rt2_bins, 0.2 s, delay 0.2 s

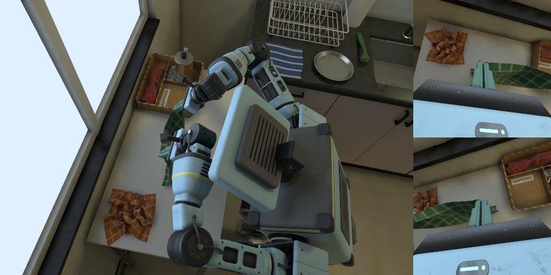R 535 -226 240, 59 0 -81, -1 -100 0, 2. L 534 -25 239, 59 -1 -81, -1 -100 0, 2. Base. Camera 368 420 1183, 3 -50 -87, -98 -19 7

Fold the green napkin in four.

0 109 128 112 127 148 128 247 109 128 112 128 148 128 253 128 128 128
